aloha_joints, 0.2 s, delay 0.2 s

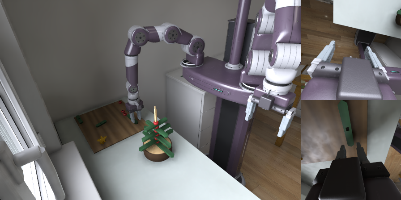R joints 18 60 15 100 1 5 73, 406 -299 825, 1 0 -100, -100 2 -1, 35. L joints 36 -3 19 124 0 40 -35, 282 346 1120, 0 0 -100, 0 -100 0, 94. Torso joints 805. Base. Camera 842 544 1529, -47 -71 -52, -81 58 -6
[0.620, -0.046, 0.326, 2.164, -0.001, 0.694, -0.619, 1.00, 0.310, 1.049, 0.257, 1.741, 0.011, 0.087, 1.267, 0.38, 0.805, 0.000, 0.000, 0.000]

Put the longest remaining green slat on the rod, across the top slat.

[0.620, -0.047, 0.327, 2.164, -0.001, 0.694, -0.619, 1.00, 0.312, 1.111, 0.263, 1.689, 0.014, 0.071, 1.262, 0.38, 0.805, 0.000, 0.000, 0.000]
